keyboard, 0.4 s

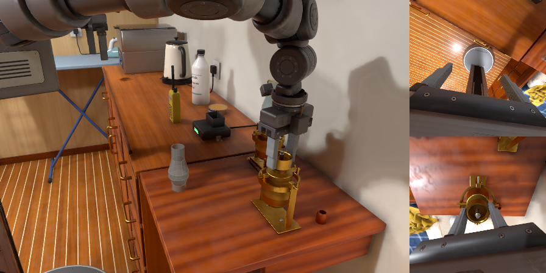R 170 339 607, 0 100 0, 83 0 56, 47. L -338 196 1033, 0 100 0, 56 0 -83, 110. Camera 490, 0 43 90, 100 -1 0

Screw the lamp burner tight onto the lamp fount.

R> d1 f3 x3
